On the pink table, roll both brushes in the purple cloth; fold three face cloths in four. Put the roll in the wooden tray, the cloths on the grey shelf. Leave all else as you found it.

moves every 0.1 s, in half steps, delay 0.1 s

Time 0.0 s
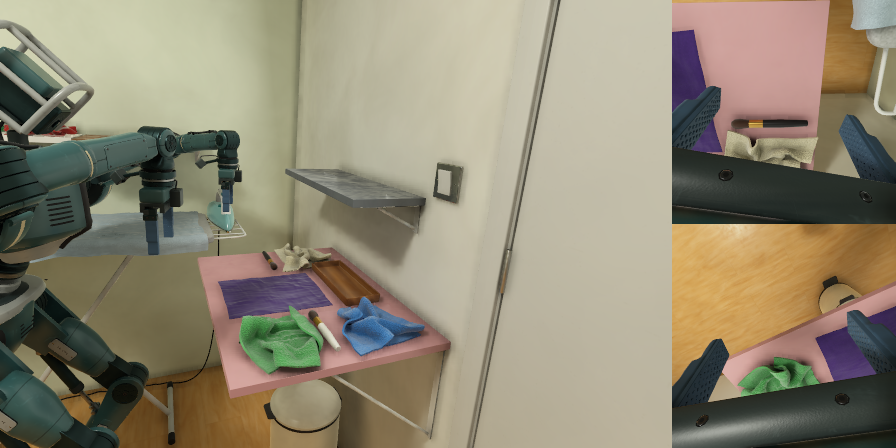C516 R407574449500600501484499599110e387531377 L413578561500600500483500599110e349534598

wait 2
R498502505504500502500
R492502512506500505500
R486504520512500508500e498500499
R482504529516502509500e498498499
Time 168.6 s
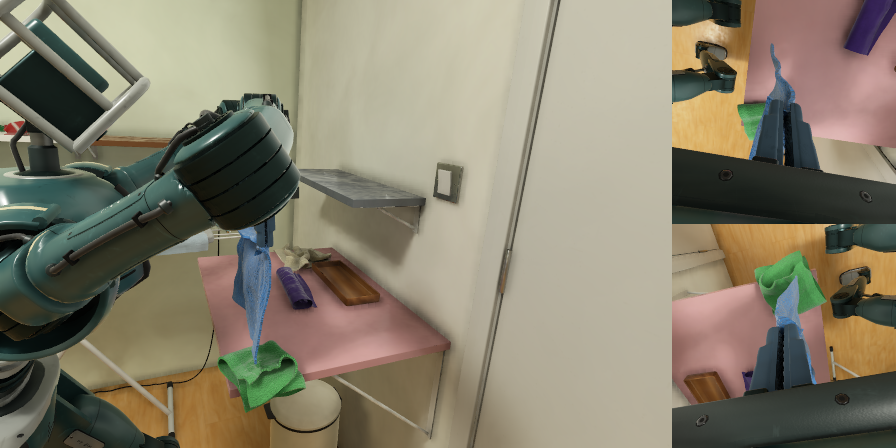C516 R468557407504600501409505460003e477515333 L447559458504600502592495540004e403524517

hold
R500500500
hold
L500500500499498502500
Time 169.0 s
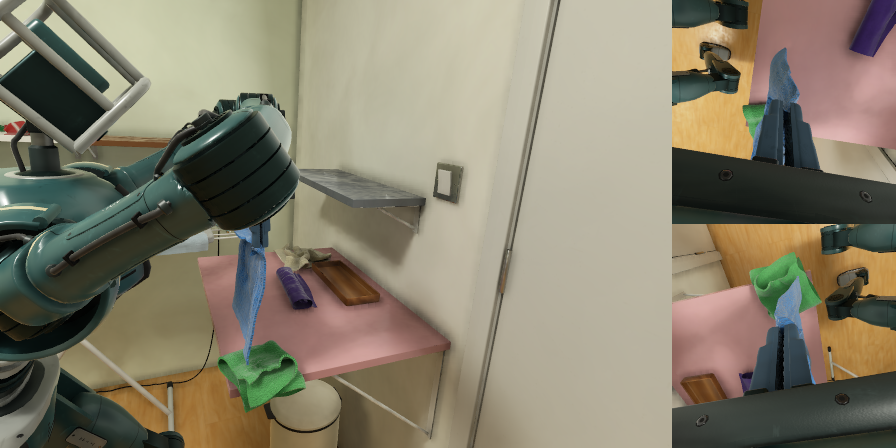C516 R468557406504600501408504460003e477515333 L446559458504600502592496540004e403524516

hold
hold
B499503500
B497508500
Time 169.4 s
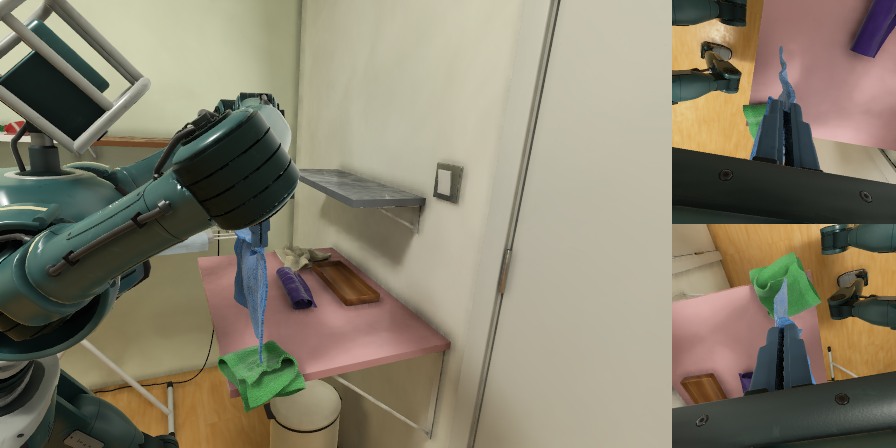C516 R468557406504600501408504460003e477515333 L446559458503600501591497540004e403524517

L499500502500500500500 B495513500
B493519500
B492524500
R499500502 B490528500
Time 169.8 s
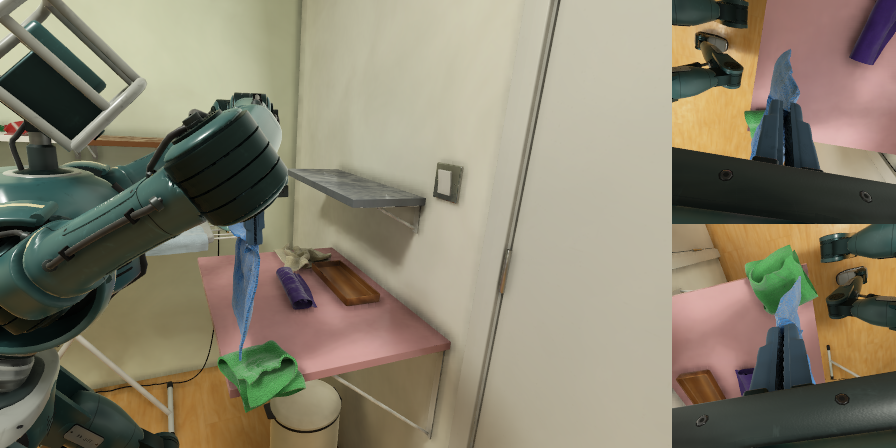C516 R463557411503600501408504460003e471515339 L441559463503600502592497540004e398524523

B489531501
B488533501
B488536500
B488536500
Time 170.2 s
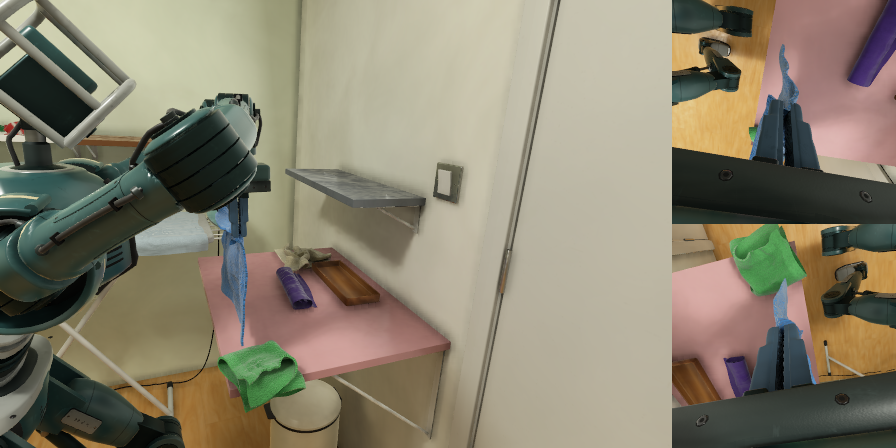C516 R453557422504600501408504460003e461515350 L431559474503600501592497540004e387524534

B488536500
B488534500
B488532500
B490529501
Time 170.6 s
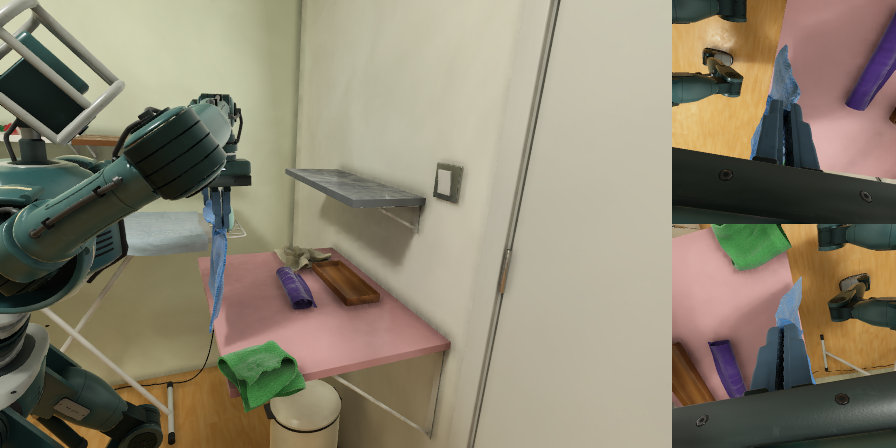C516 R442557434504600501408504460003e450515362 L420559486503600501592496540004e376524545

B491525501
B493521500
B495515500
B497510500
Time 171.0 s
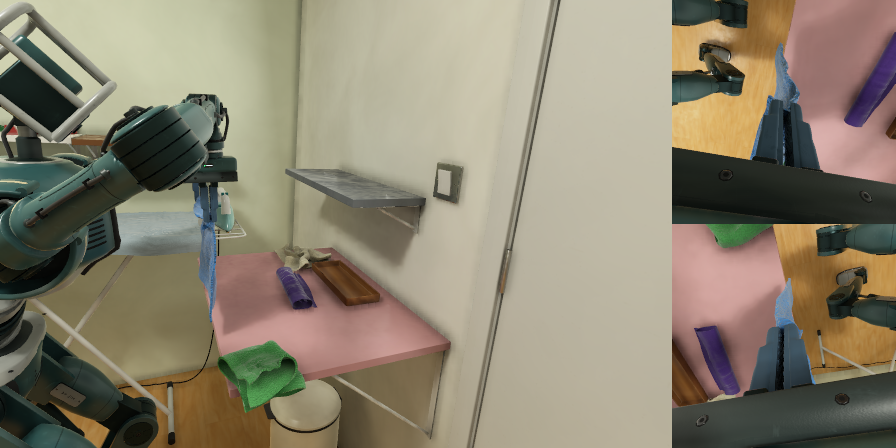C516 R434557443504600501408504460003e443515369 L412559494503600501591496540004e369524553

hold
hold
hold
hold
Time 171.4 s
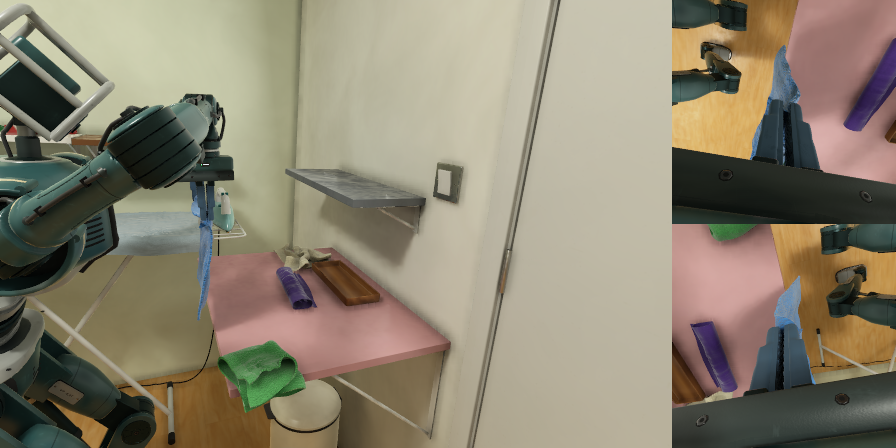C516 R433557444504600501408504460003e443515370 L412559495503600501591497540004e369524553

hold
hold
hold
hold
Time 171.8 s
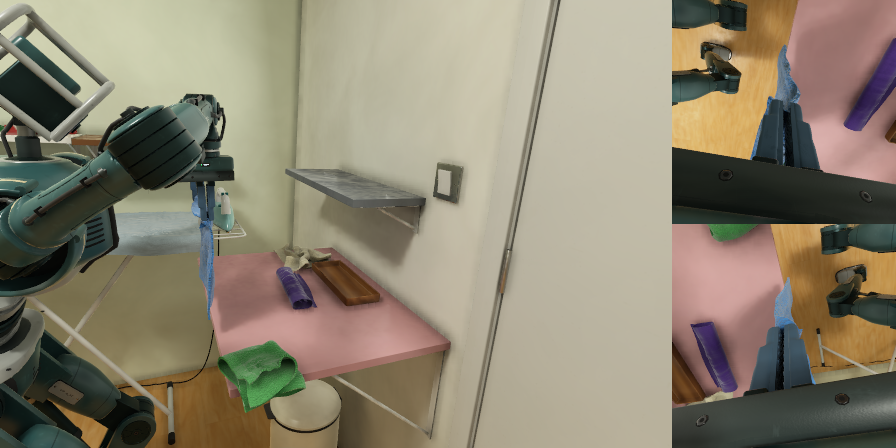C516 R433557444504600501408504460003e443515370 L412559495503600501591497540004e369524553

hold
hold
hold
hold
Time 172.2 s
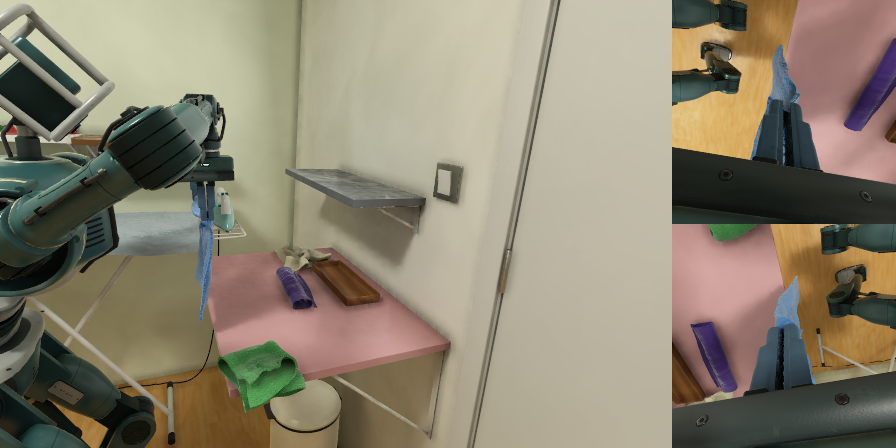C516 R433557444504600501408504460003e443515370 L412559495503600501591496540004e369524554

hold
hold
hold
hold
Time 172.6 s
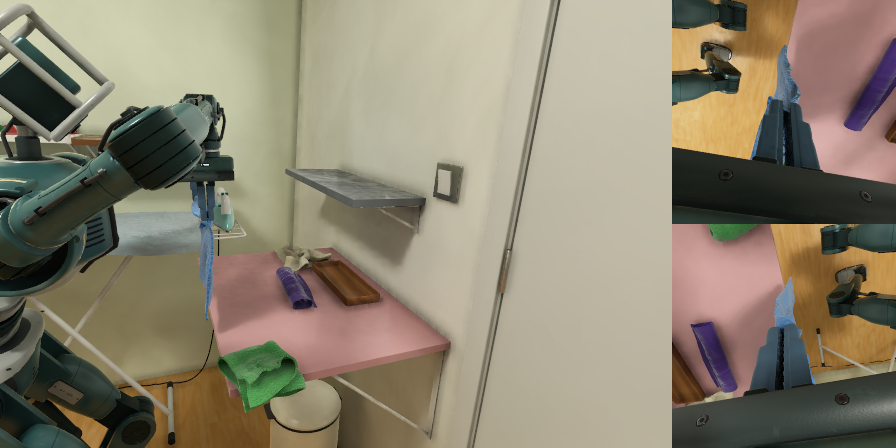C516 R433557444504600501408504460003e443515370 L412559495503600501591496540004e369524554

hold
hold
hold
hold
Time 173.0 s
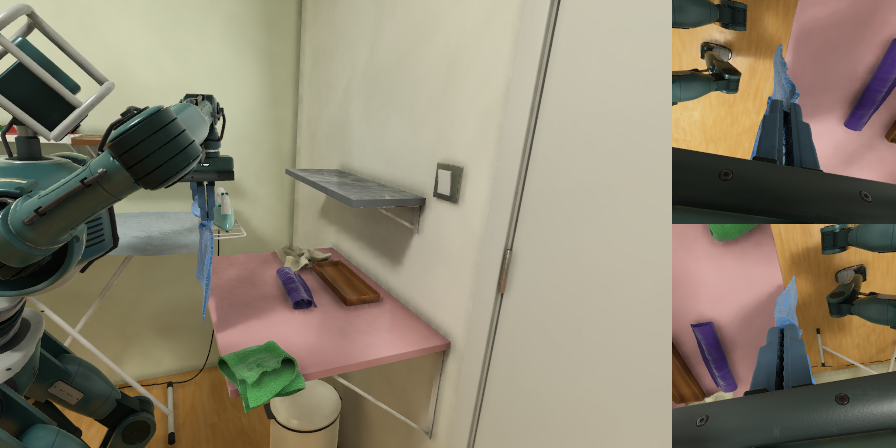C516 R433557444504600501408504460003e443515370 L412559495503600501591497540004e369524554

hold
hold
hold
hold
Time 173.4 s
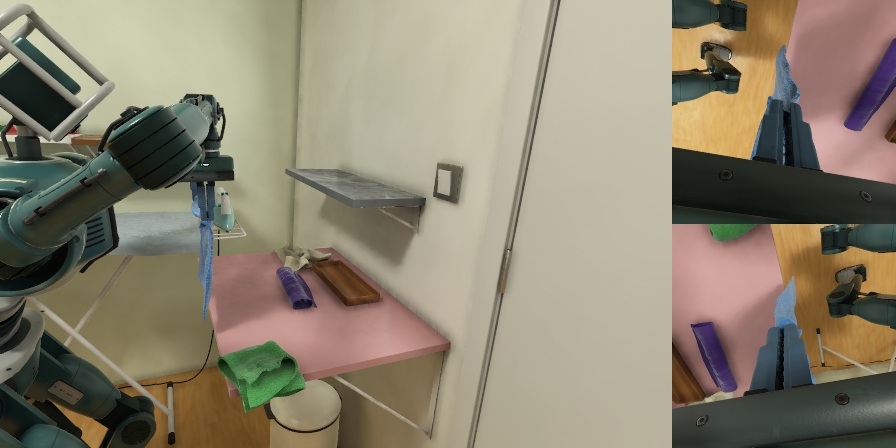C516 R433557444504600501408504460003e443515370 L412559495503600501591497540004e369524554

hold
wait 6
R496510498499500502500 L495512498499500502500
R491524496498500504500 L491526496498500504500
R491538496499500506500 L493544497498500505500
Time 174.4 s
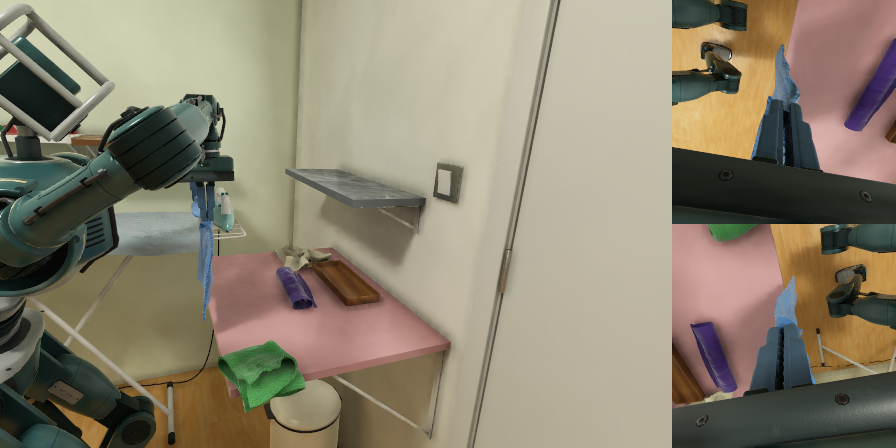C516 R433559444503600501408503460003e443516370 L411561495502600501592497540004e369526554

R495550496499500506500 L495554496498500505500
R499560497498502505500 L499562497498500505500
R498562499 L500562500
R499562502498500504500e510520502 L499562502498500504500
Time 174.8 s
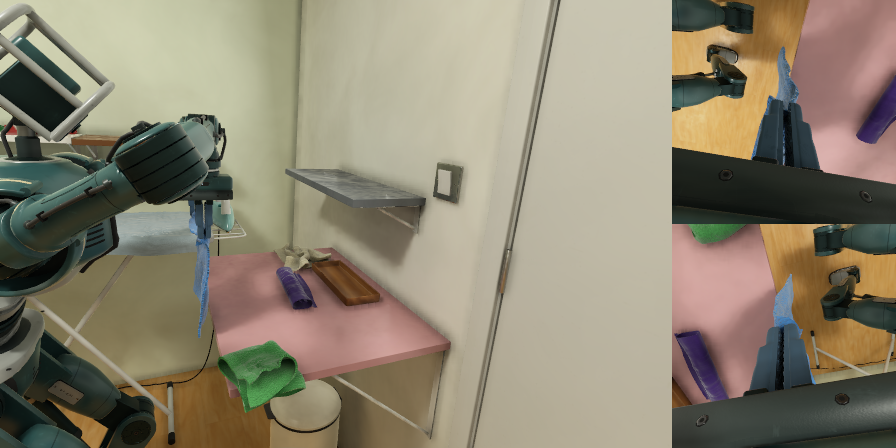C516 R432570443499600500408499460003e446522370 L410573494499600500592501540004e370532556

R502560501 L502560501e501522507
R502560501498500504500 L504558500498500504500
R505556502498500504500 L505554502
R516554507498500504500 L515552507498500504500
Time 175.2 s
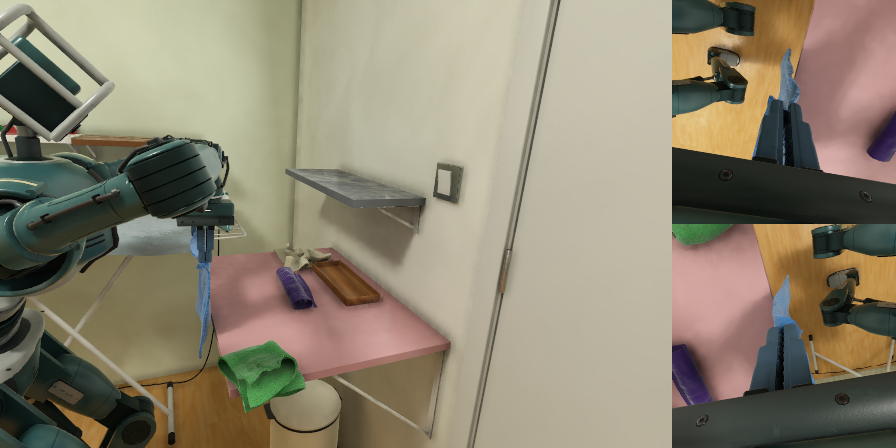C516 R432583443497600498408496460003e449527371 L410586494496600499592504540004e371538557

R526550512498500504500 L526550512498498504500
R535548514498500504500 L536550516498498505500
R543544517498500504500 L544546520
R546540519498500504500 L546538519498500504500
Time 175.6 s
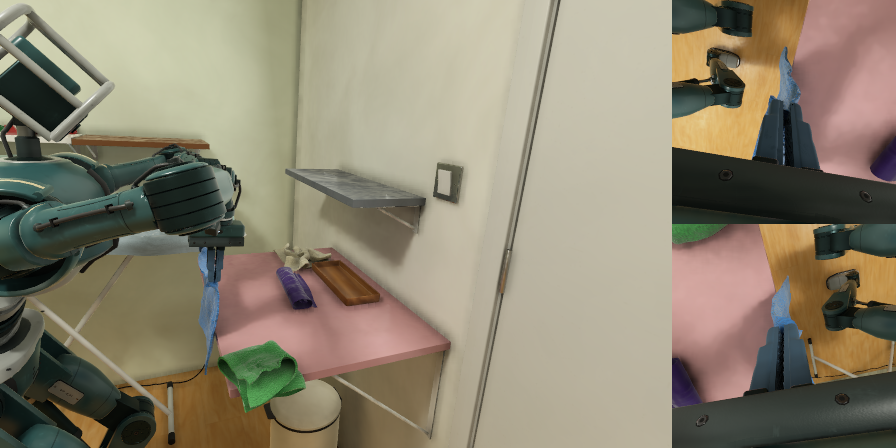C516 R438594446494600497408493460003e452533374 L417597497493600497591507540004e374544557

R546538519498500504500e509518519 L545534518498500504500
R546536521e507514523 L546532521
R546534521 L547530521
R548532520 L549526522
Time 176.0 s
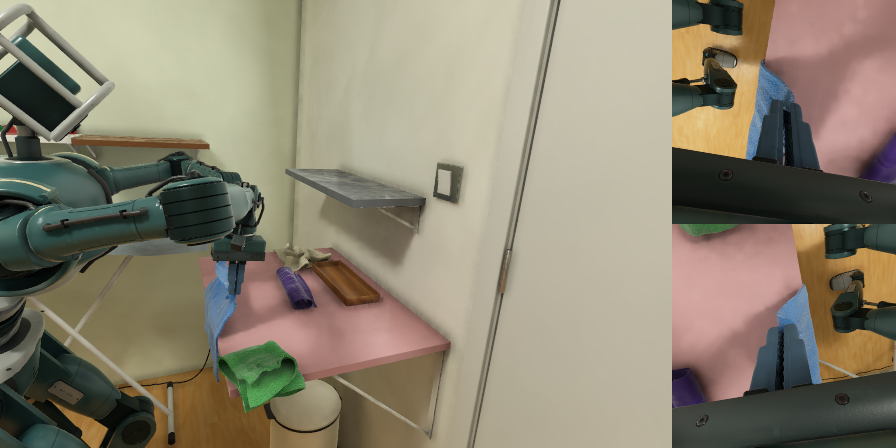C516 R448602450491600496409491461003e453537379 L427604502491600496591509540004e378548555

R552530521499500502500 L552524521499500502500
R551524523 L552520521e523506482
R551516523 L551514523e521504483
R554508522 L551506523e522502481
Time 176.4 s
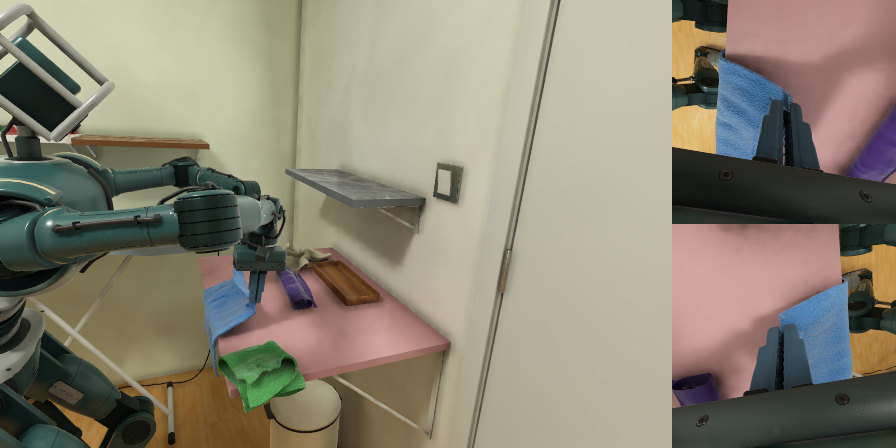C516 R459608455490599496409489461003e455542385 L438609506490599496591511540004e383550551

R556504523501500498500 L551504523
R555500525 L552500521501500498500
R555500525502500496500 L550500520502500496500
R556498523e499504537 L549498522
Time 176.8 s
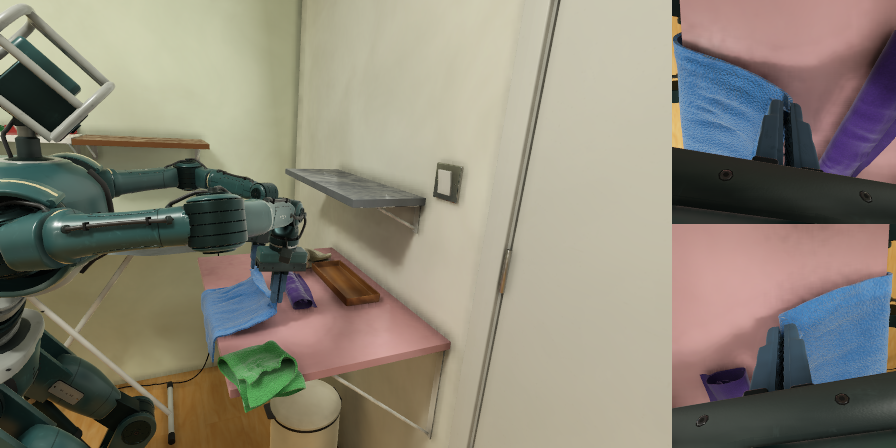C516 R471609460491600496409490460003e455544392 L449610511491600496591510540004e388551546

R556498523502500496500e497500540 L549498522502500496500
R546498521 L540498518
R531498514 L527498512
R516498507 L515498505
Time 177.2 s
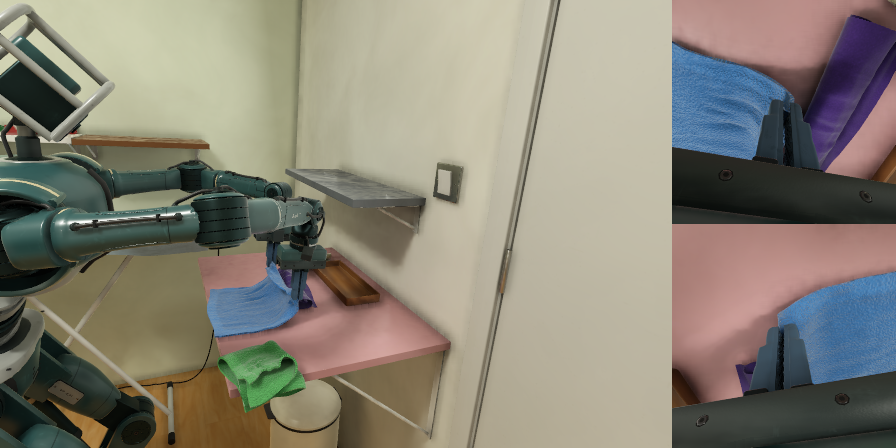C516 R482608465493600497408492460003e454545399 L459609516493600497591507540004e392552542

hold
L500500500
hold
hold
hold
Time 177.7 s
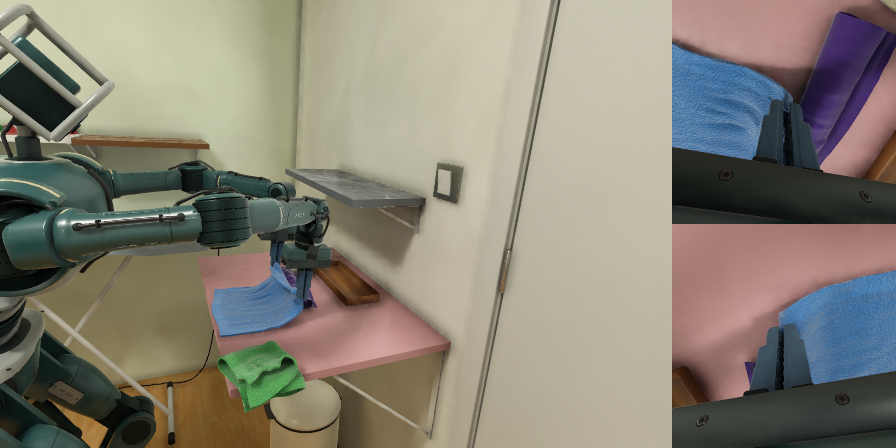C516 R483608466493600497408493460003e454545400 L460609516493600497591507540004e392552541

R491496496501500498500 L495496498501500498500
R482492492502500495500 L487492494502500496500
R471488487503500493500 L477488492503500493500
R461488485503500493500 L472490489504502491500
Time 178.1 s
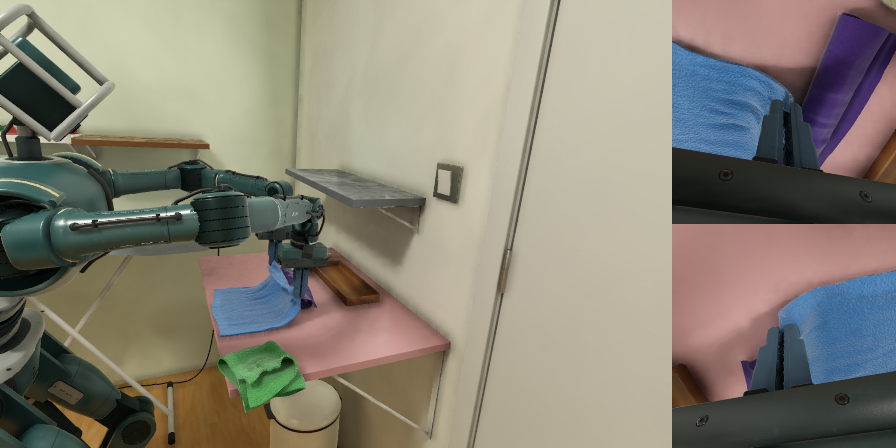C516 R480607464497600499408497460003e455543395 L457608515497600499592504540004e390551544

R455490484504500491500 L468492488504502491500
R455494482504500491500 L466494487502502490500e470486528
R456498480503500493500 L465498486503502493500
R455502482502500495500e496486470 L463504485502502495500
